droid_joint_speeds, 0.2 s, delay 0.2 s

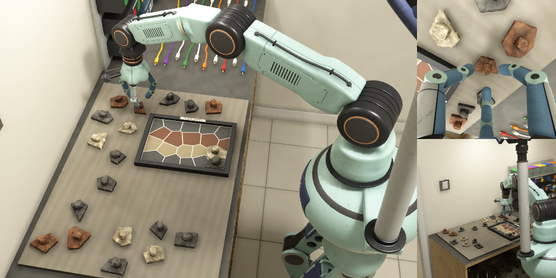R joints 21 65 47 1 64 62, 632 -250 64, -1 0 -100, 11 -99 0, 45, tips 0 -30 147, 26 16 146, -27 15 146. Torso joints 315. Base. Camera 222 876 1145, 11 -67 -73, -99 -17 1

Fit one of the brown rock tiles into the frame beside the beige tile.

[0.01, 0.01, 0.07, 0.03, -0.12, -0.06, 0.74, 0.000, 0.030, -0.005, -0.017, -0.008, 0.000, 0.022, -0.011, 0.000, 0.000, 0.000, 0.000, 0.00]
